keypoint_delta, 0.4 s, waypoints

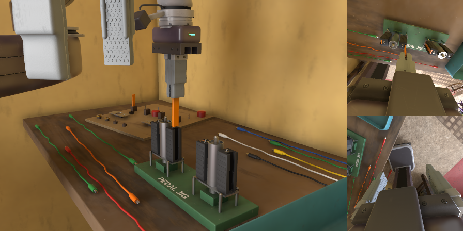R -69 16 256, 0 100 0, -29 0 -96, 94. L 3 107 598, -1 100 0, 58 0 -81, 3. Base. Camera 304, 0 25 97, 100 1 0

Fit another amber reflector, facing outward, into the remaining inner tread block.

R500500500 L500508502497501503503501495 B500501500
